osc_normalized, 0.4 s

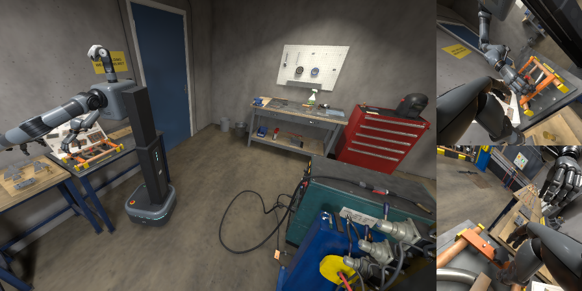R 410 204 79, 2 -1 -100, 27 96 0, 59, tips 17 11 124, 27 87 125, 6 86 125, -16 88 121. L 465 383 193, 23 -25 -94, 19 96 -21, 80, tips 17 1 124, 28 -95 125, 6 -95 125, -17 -95 121. Base. Camera -889 1081 822, 12 -84 -53, -99 -16 3

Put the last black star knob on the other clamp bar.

[-0.093, -0.479, 0.093, -0.005, -0.091, 0.100, -0.32, 0.000, -0.012, 0.000, 0.000, -0.017, 0.000, 0.000, 0.000, 0.000, 0.000, 0.000, 0.000, 0.000, 0.000, 0.000, 0.000, 0.000, 0.000, -0.66, 0.000, 0.000, 0.000, 0.000, 0.000, 0.000, 0.000, 0.000, 0.000, 0.000, 0.000, 0.000, 0.000, 0.000, 0.000]
